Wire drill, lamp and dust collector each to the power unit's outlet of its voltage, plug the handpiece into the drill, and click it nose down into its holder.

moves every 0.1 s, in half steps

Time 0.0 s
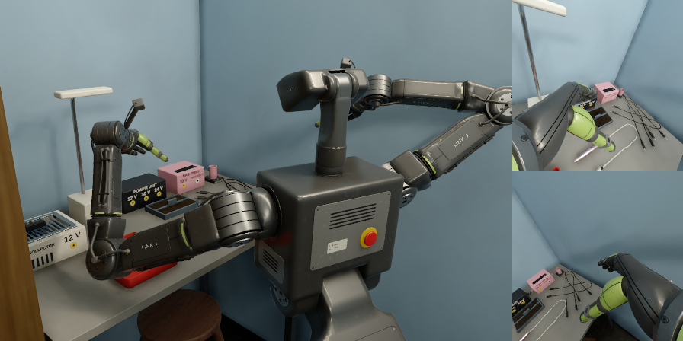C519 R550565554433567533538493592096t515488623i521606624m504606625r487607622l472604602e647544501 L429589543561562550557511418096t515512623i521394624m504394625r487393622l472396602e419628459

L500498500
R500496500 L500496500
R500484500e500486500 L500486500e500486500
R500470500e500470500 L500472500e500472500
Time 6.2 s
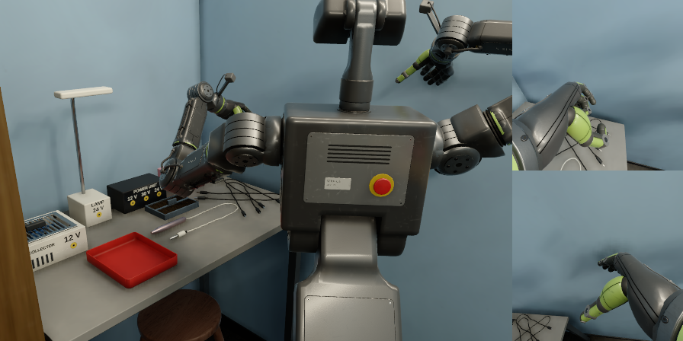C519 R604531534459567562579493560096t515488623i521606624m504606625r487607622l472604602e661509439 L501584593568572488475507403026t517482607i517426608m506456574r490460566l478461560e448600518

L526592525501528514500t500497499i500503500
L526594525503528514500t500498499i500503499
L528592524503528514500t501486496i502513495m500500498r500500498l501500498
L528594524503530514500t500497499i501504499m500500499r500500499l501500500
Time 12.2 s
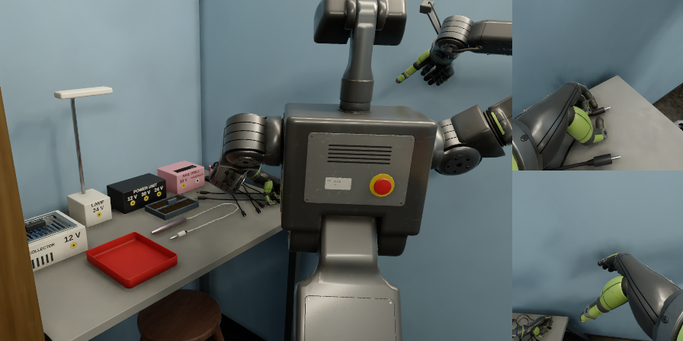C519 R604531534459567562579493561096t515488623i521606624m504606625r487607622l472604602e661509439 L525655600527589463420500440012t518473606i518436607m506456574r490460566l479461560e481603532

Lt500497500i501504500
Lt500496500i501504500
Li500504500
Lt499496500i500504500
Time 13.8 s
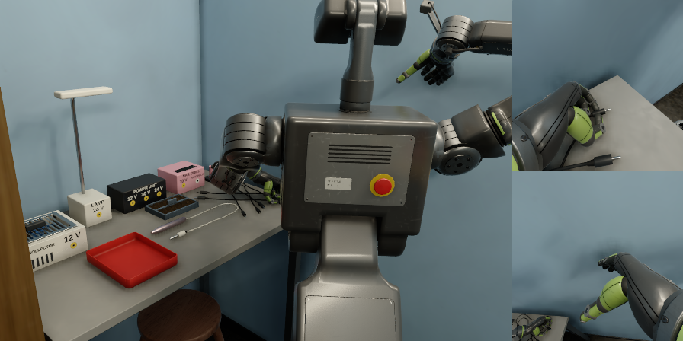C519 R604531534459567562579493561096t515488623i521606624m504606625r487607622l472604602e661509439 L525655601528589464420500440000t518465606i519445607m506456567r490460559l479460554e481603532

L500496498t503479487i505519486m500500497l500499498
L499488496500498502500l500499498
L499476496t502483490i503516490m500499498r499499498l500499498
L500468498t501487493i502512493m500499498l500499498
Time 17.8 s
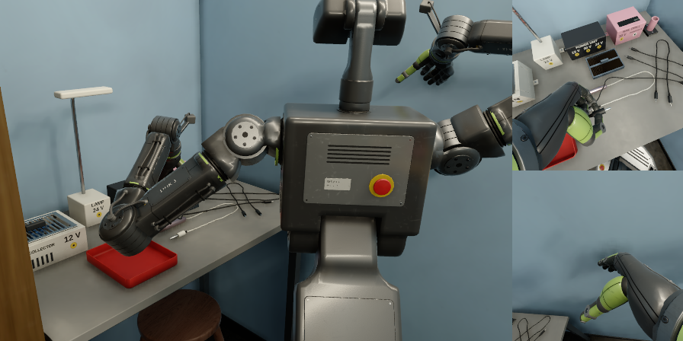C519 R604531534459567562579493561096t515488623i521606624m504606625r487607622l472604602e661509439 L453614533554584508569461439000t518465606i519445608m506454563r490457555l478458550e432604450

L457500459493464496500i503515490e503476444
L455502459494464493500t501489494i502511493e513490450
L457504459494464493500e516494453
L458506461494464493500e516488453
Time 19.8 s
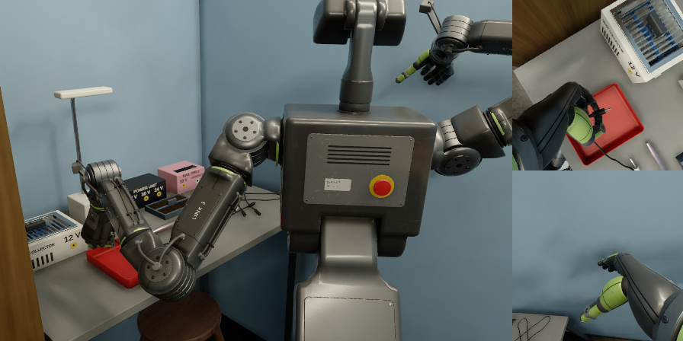C519 R604531534459567562579493561096t515488623i521606624m504606625r487607622l472604602e661509439 L408633492523571566557435549000t518465606i519445608m506455562r490457555l478458550e459612421

L469536474503466495500
L473538480503472495500e519510502
L474540488503476495500
L476536495501482498500
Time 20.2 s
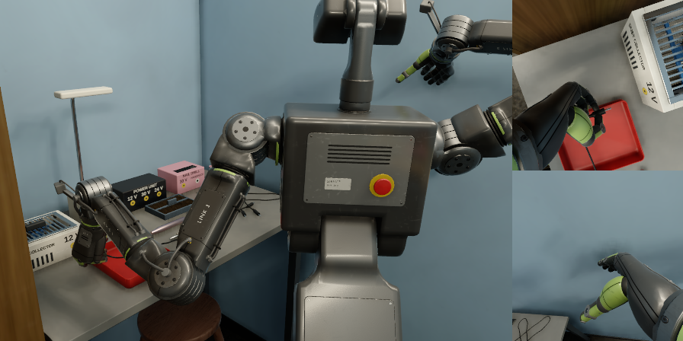C519 R604531534459567562579493560096t515488623i521606624m504606625r487607622l472604602e661509439 L400642487510568572541431559000t518465606i519445608m506455562r490457555l478458550e463615422

L482530500500488500500
L488520503500494500500
L495514505
L497506505t503488495i502511494m500500501
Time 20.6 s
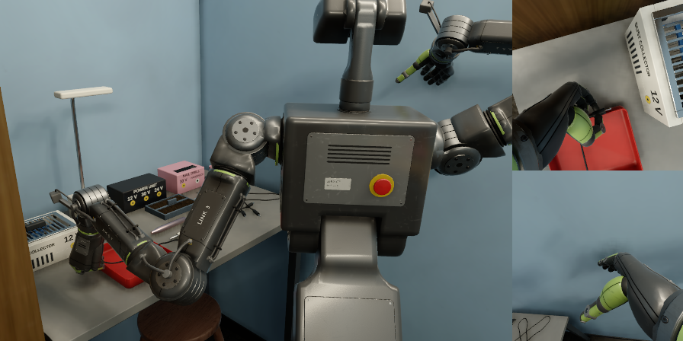C519 R604531534459567562579493561096t515488623i521606624m504606625r487607622l472604602e661509439 L398647488508568573539431561000t518465606i519445608m506455562r490457555l478458550e463617424

hold
hold
Lt502488494i499512492
hold
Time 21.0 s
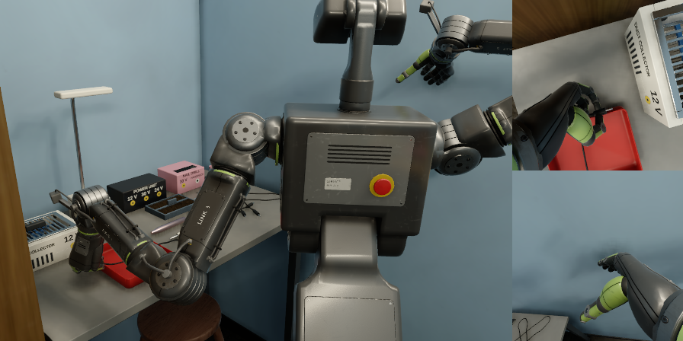C519 R604531534459567562579493561096t515488623i521606624m504606625r487607622l472604602e661509439 L398647488507568573539431561000t519465607i521445608m506455563r490457555l478458550e463617424

hold
hold
hold
hold
L503498503
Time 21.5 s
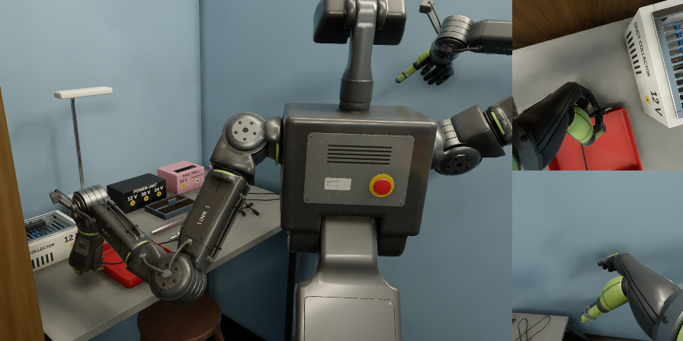C519 R604531534459567562579493561096t515488623i521606624m504606625r487607622l472604602e661509439 L398647488507568573539431561000t519465607i520445608m506454563r490457555l478458550e463617424

hold
hold
hold
L496500507500502498500
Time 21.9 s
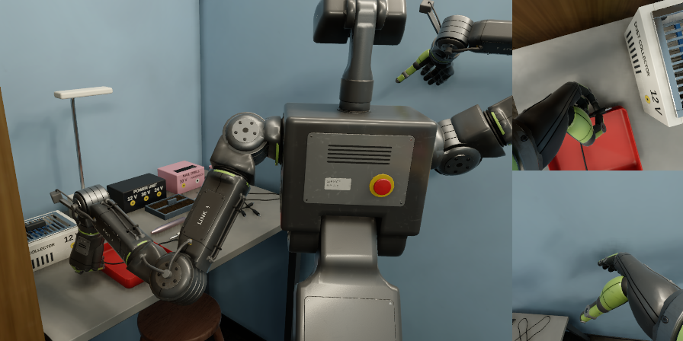C519 R604531534459567562579493561096t515488623i521606624m504606625r487607622l472604602e661509439 L398647488508568573539431561000t519465607i520445608m506455563r490457555l478458550e463617424

L491500512497506497500
L484500520495510497500
L477500526495514495500
L474502529494514493500
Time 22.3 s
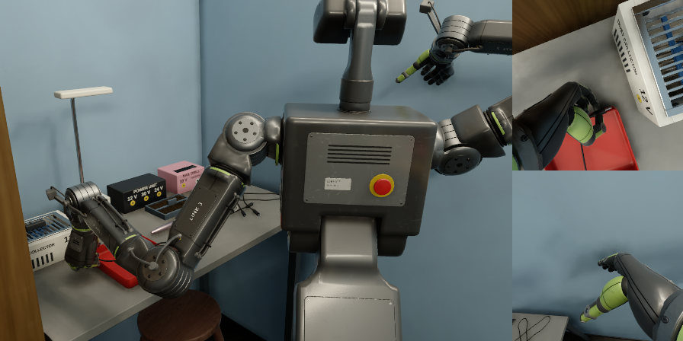C519 R604531534459567562579493561096t515488623i521606624m504606625r487607622l472604602e661509439 L395647492515570570541431560000t519465607i520445608m506454563r490457555l478458550e456615427

L474502529494514493500
L481500523495512495500
L489498515497508497500
L496498507498502499500
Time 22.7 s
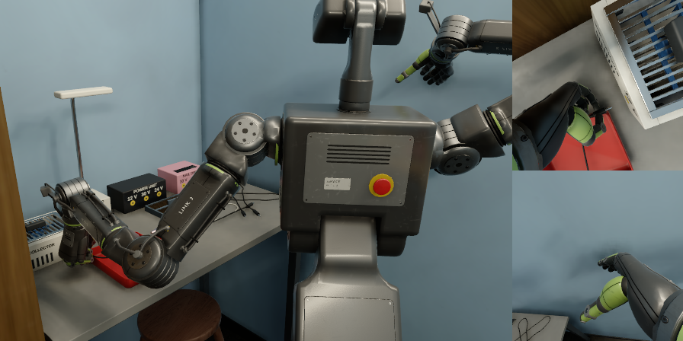C519 R603531534459567562579493561096t515488623i521606624m504606625r487607622l472604602e661509439 L390648496524571566543431558000t519465607i520445608m506454563r490457555l478458550e448612432

hold
hold
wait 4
L500498502
L495500505500502500500
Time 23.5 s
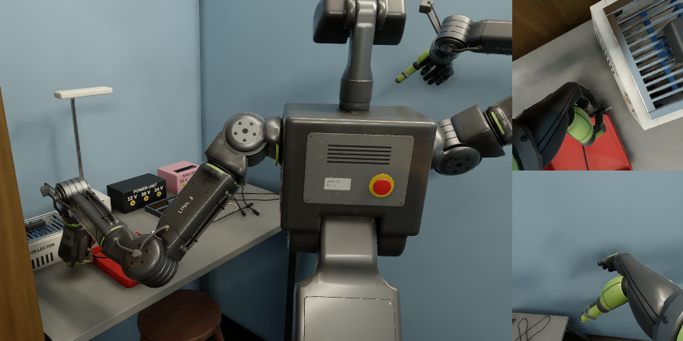C519 R604531534459567562579493561096t515488623i521606624m504606625r487607622l472604602e661509439 L390648496523571566543432559000t519465607i520445608m506454563r490457555l478458550e448612432

L491500506
L491500506
L492498508
L492498510
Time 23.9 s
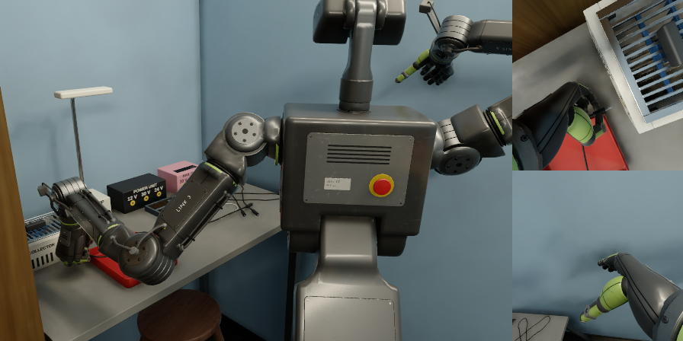C519 R604531534459567562579493561096t515488623i521606624m504606625r487607622l472604602e661509439 L388648498524571566543431558000t519465607i520445608m506454563r490457555l478458550e446612433

L492498510
L494498508
L494496508
L492496508
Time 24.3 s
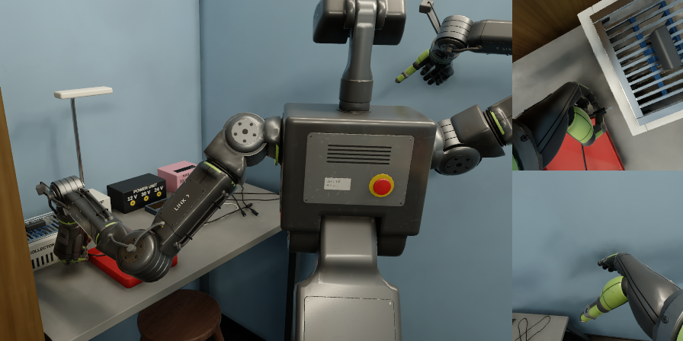C519 R604531534459567562579493560096t515488623i521606624m504606625r487607622l472604602e661509439 L386648499524571566543431558000t519465607i520445608m506454563r490457555l478458550e444611435

L492498510
L494498510
L494498508
L494498508
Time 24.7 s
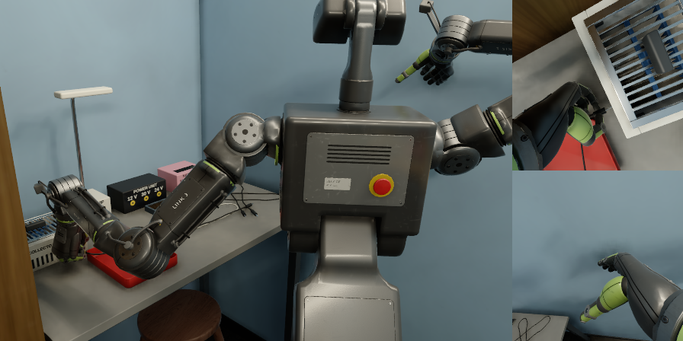C519 R604531534459567562579493561096t515488623i521606624m504606625r487607622l472604602e661509439 L384648501524571566543432559000t519465607i520445608m506454563r490457555l478458550e443611437

L494498510
L494498510
L494498508
L496498507
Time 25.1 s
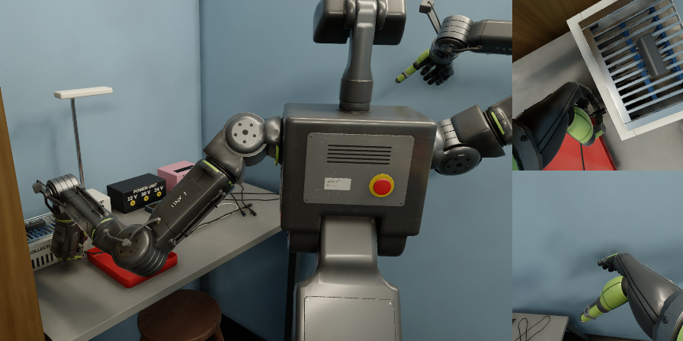C519 R604531534459567562579493561096t515488623i521606624m504606625r487607622l472604602e661509439 L383649502524571566543431559000t519465607i520445608m506454563r490457555l478458550e441610438

Lt503486493i502514490
Lt503484491i502516488
Lt504481489i503517487
Lt504479487i505519486
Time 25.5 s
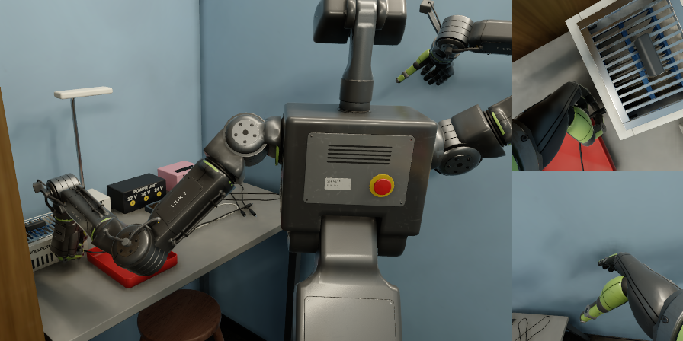C519 R604531534459567562579493561096t515488623i521606624m504606625r487607622l472604602e661509439 L383648502524571566544432558000t519465606i519445608m506454563r490457555l478458550e441610439

Lt504477485i505521483
L499498502t505471478i507525477
Lt505470477i508526475
L497498503t505469476i508527474
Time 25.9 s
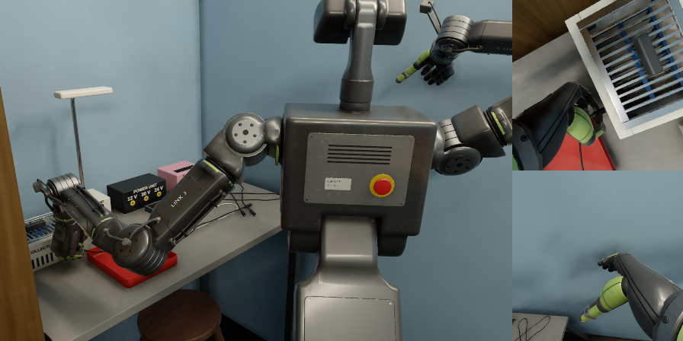C519 R604531534459567562579493560096t515488623i521606624m504606625r487607622l472604602e661509439 L383648503524571566544432558000t519464606i519445608m506454563r490457555l478458550e441610439

L495498503500502500500
hold
L495498503
L493498504
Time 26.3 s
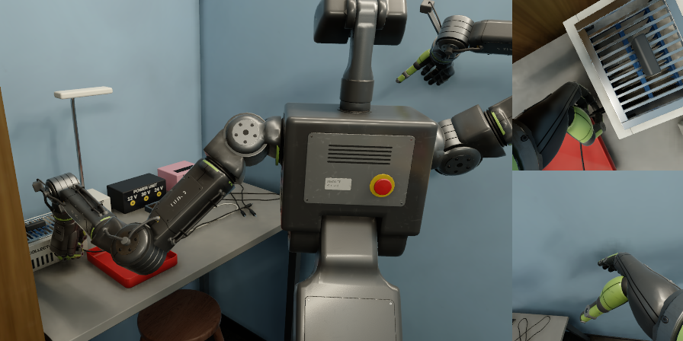C519 R604531534459567562579493560096t515488623i521606624m504606625r487607622l472604602e661509439 L382648503525571565544431558000t519463606i519444608m506454563r490457555l478458550e441610439

L491498506
L490496509
L488496511
L485496514500498502500
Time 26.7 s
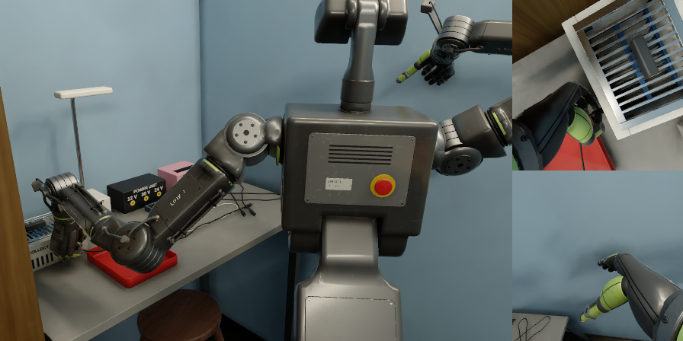C519 R604531534459567562579493561096t515488623i521606624m504606625r487607622l472604602e661509439 L382648503525571565544432558000t518463606i518444608m506454563r490457555l478458550e440609440

L483494514
L483494514
hold
hold
L490494509t505472476i508530474
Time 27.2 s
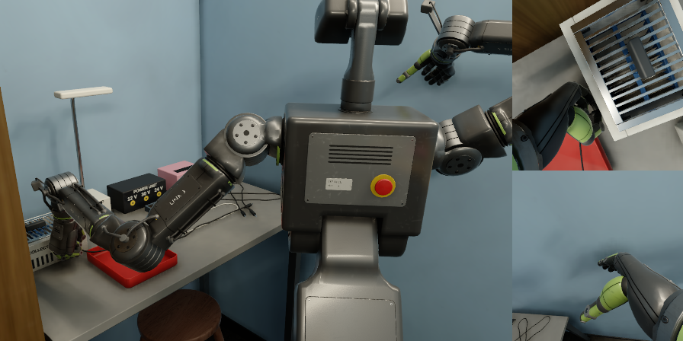C519 R604531534459567562579493561096t515488623i521606624m504606625r487607622l472604602e661509439 L381648504524572565544432558000t518462606i518443608m506454563r490457555l478458550e439609441

L493494506
L497496503
L502498500
L505498497
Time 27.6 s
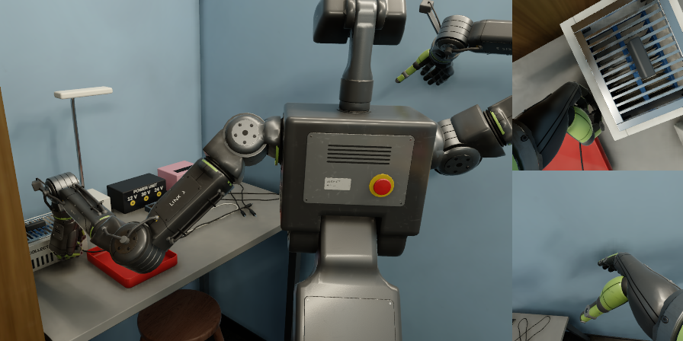C519 R604531534459567562579493560096t515488623i521606624m504606625r487607622l472604602e660509439 L381648504524571566544432558000t518462606i518443608m506454563r490457555l478458550e440610440

hold
hold
hold
Lt502484489i504518489
Lt499500500i500501500
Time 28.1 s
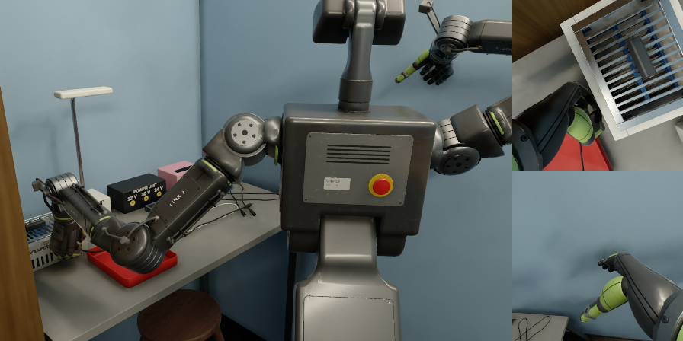C519 R603531534459567562579493560096t515488623i521606624m504606625r487607622l472604602e661509439 L381648504524571566544432558000t518463606i518443608m506454563r490457555l478458550e440610440

Lt500502500i500498500
Lt500504500i500496500
Lt500506499i499493499m500501503r500501502l500501501
Lt499506500i499494499m500501506r500502506l501502505
